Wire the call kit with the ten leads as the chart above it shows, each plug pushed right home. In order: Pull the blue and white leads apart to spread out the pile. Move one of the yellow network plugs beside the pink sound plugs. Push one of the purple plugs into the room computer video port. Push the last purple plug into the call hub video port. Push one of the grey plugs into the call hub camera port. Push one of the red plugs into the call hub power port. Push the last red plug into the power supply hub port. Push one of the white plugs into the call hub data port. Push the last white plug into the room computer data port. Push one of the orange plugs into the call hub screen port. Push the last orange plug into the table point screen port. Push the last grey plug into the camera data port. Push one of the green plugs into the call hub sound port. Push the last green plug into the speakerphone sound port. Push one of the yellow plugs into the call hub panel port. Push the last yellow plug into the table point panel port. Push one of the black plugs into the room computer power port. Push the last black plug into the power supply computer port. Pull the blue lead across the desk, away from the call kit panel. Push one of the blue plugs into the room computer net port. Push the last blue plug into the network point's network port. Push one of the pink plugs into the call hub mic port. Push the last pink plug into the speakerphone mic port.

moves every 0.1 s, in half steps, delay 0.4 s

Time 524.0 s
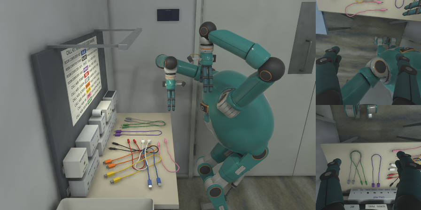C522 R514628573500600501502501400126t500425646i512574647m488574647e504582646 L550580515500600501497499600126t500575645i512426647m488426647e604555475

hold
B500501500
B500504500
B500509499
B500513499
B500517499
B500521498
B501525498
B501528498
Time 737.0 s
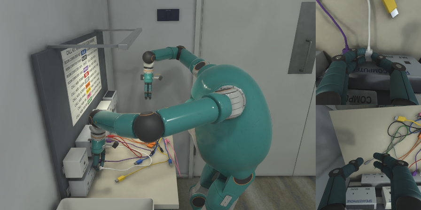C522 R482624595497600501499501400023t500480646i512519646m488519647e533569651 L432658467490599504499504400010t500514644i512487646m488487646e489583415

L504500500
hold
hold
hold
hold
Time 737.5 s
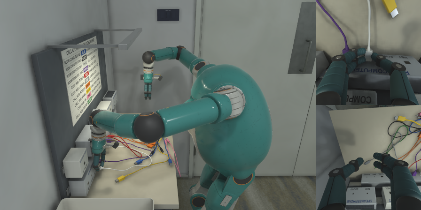C522 R482624596497600501499501400023t500480646i512519646m488519647e533569651 L432658467489599504499504400010t500514644i512487646m488487646e490583414

Lt500482492i500513495m500514494
Lt500501500i500501500m500501500
Lt500501500i500499500m500499500
Lt500502500i500498500m500498500
Lt500502500i500497500m500497500
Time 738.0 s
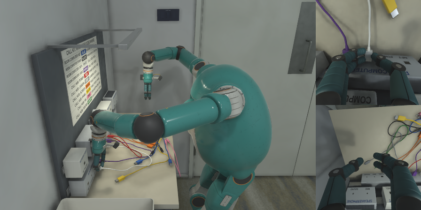C522 R482624596497600501499501400023t500480646i512519646m488519647e533569651 L432658467488599504500504400010t500514644i512487646m488487646e490583414

hold
Lm500498500
Li500498500m500497500
Lt500501500
hold
Li500499500
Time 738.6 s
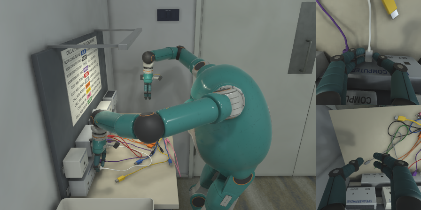C522 R482624596497600501499501400023t500480646i512519646m488519647e533569651 L432658467489599504500504400018t500519645i512483646m488483647e490583414

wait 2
R494484484500492500500t500497500i500502501m500502500 L524480500
R492474468500482500500e468502488 L550460498500500498500
R498490454500462500500t500498500i500502500 L568446491498500496500t500501500
R508514448500442500500 L578442485e534454460
R512528448500432500500 L582442481498500494500i500499500
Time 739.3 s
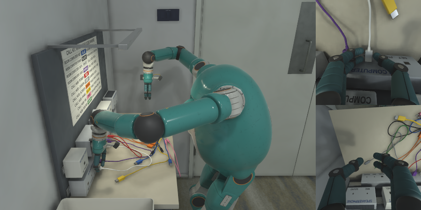C522 R482624595497600501500501400023t500480646i512519646m488520647e533569651 L433658467489599504500504400022t500520645i512481646m488481647e490583414

R510526448498430500500 L584442479498500494500
R510526446500432500500 L584442479498500494500
R510528446500432500500 L582442477498500494500
R510528446500432500500 L582444477498500492500
